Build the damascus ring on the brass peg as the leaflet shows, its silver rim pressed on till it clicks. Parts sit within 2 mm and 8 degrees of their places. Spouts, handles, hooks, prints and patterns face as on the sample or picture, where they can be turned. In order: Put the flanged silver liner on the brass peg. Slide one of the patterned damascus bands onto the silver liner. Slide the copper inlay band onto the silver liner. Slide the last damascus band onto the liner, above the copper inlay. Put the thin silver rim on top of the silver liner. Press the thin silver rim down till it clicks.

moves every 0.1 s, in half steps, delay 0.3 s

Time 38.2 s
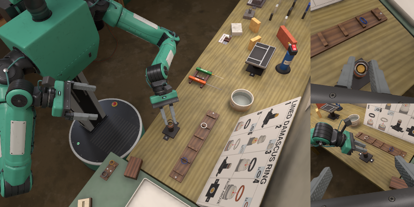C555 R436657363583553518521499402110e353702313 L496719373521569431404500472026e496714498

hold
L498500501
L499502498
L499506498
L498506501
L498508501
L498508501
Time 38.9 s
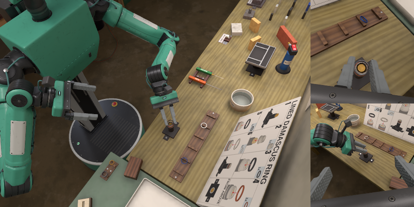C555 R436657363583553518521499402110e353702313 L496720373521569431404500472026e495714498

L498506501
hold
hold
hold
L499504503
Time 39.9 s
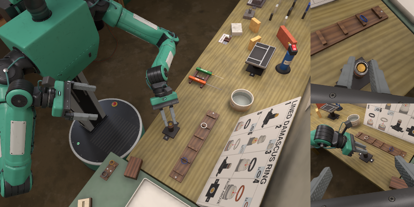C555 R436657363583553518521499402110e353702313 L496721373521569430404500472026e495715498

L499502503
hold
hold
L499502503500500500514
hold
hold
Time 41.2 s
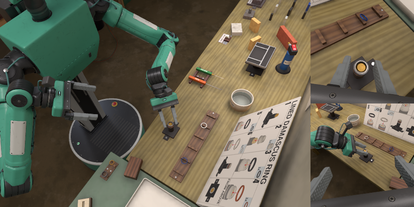C555 R436657363583553518521499402110e353702313 L496722373521569431404501472040e495715498

L579490506501504502500
L591502509502504499500
L595512508502504499500
L591520509500504500500
L581528505501504502500
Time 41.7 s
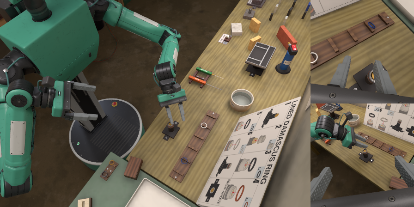C555 R436657363583553518521499402110e353702313 L509717373518570431403500474040e499709500

L567532505
L549534505502502499500
L529532504502504499500
L514526503
L506516501
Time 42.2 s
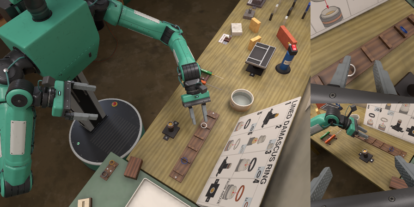C555 R436657363583553518521499402110e353702313 L531724375516571431403500478040e501707501

hold
L498500501
hold
hold
L495500503
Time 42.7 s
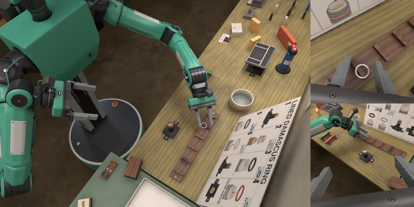C555 R436657363583553518521499402110e353702313 L534730375515571432402500479040e500708501

L492504506
L493510505
L498512504
L499512503
L498510501
L498504501
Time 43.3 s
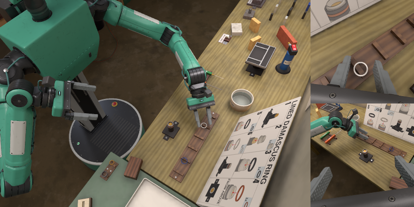C555 R436657363583553518521499402110e353702313 L533731376515571432402500479040e499709501

hold
L499498503500500500482
hold
hold
hold
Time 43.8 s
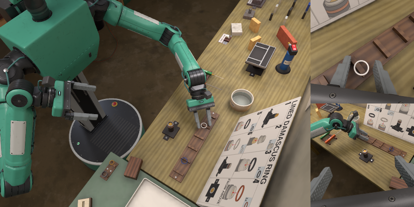C555 R436657363583553518521499402110e353702313 L533733376515571432402500479040e499709502

hold
L498498501500500500495
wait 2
L498484501
L496468501500502500500
L481452501500504500500
L461446500500504500500
L438450498500504500500
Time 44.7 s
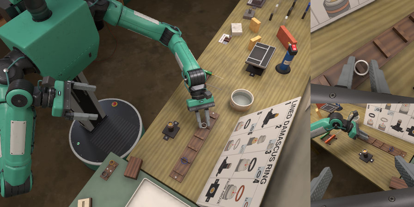C555 R436657363583553518521499402110e353702313 L533732376514572432402500479026e500708501

L420456496500506500500
L410466496
L406474497500504500500
L410486496500506500500
L420494496500506500500
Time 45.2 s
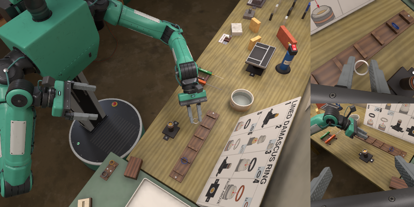C555 R436657363583553518521499402110e353702313 L519719375512572431401500483026e501706501

L437504497500504500500
L453508498500504500500
L471510500
L487510502498502501500
L496506501
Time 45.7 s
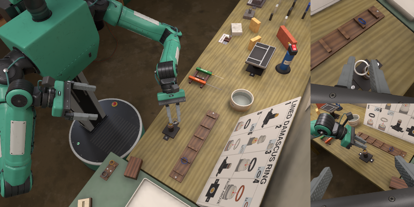C555 R436657363583553518521499402110e353702313 L499718373509571431401501487026e499710499

L498502501
hold
hold
L499502503
L501504502
L500506500
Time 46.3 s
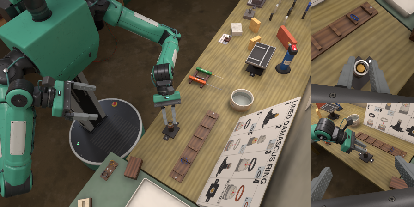C555 R436657363583553518521499402110e353702313 L496720373508571430401500488026e498711499

L500506500
L498504501
hold
hold
L498502501503500501510
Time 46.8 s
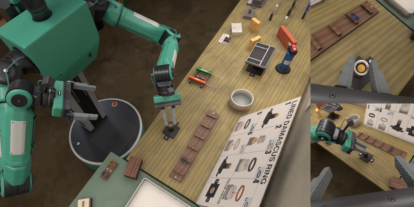C555 R436657363583553518521499402110e353702313 L496721373508571430401500488026e498711499

L498502501503500501506
hold
hold
L499494503
L499486503
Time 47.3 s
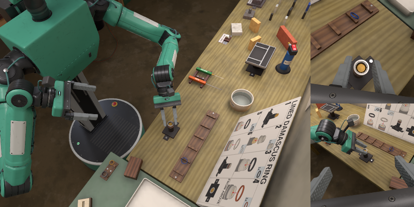C555 R436657363583553518521499402110e353702313 L496722373508572431401500488032e498711499

L499484503
hold
hold
L498498501499500498491
hold
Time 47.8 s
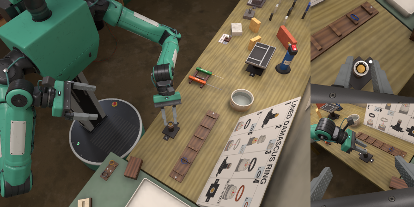C555 R436657363583553518521499402110e353702313 L496719373508572431401500488032e498710498

hold
hold
hold
L499502503
L499504503
L499504503
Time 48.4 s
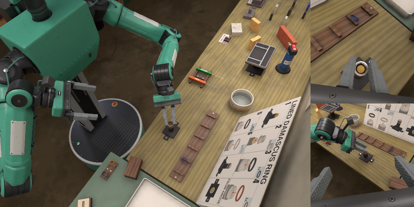C555 R436657363583553518521499402110e353702313 L496719373509571430401501488023e498711499

L498504501
hold
hold
L498514501
L498526501
L499536503
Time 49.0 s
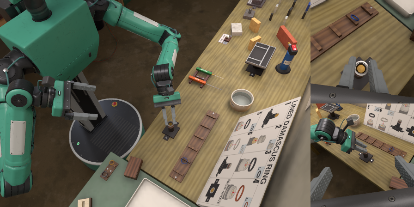C555 R436657363583553518521499402110e353702313 L496720373509571430401501488023e498711499

L499544503504500502500
L501548502
hold
L501536502
L501524502
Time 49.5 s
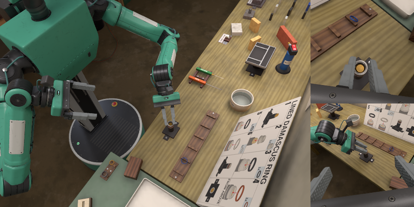C555 R436657363583553518521499402110e353702313 L496720373509568428401502489023e497712500

L501512502
L501504502
L499502503
hold
hold
